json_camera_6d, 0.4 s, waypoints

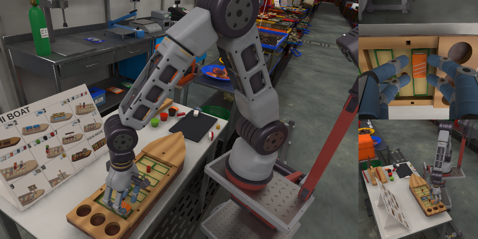R -168 249 710, -9 85 51, -47 42 -78, 29, tips 18 -22 146, 18 22 146, -18 22 146, -18 -22 146. Base. Camera 1507, 10 -85 -52
{"arm": {"position": [-0.168, 0.249, 0.710], "rotation": [0.878, 0.311, -0.364, -0.470, 0.417, -0.778], "gripper": 0.029, "thumb": [0.018, -0.022, 0.146], "index": [0.018, 0.022, 0.146], "middle": [-0.018, 0.022, 0.146], "ring": [-0.018, -0.022, 0.146]}, "base": [0.000, 0.000, 0.000]}

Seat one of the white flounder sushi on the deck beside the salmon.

{"arm": {"position": [-0.112, 0.150, 0.802], "rotation": [0.745, 0.395, -0.537, -0.661, 0.335, -0.671], "gripper": 0.037, "thumb": [0.018, -0.026, 0.146], "index": [0.018, 0.027, 0.146], "middle": [-0.018, 0.027, 0.146], "ring": [-0.018, -0.027, 0.146]}, "base": [0.000, 0.000, 0.000]}
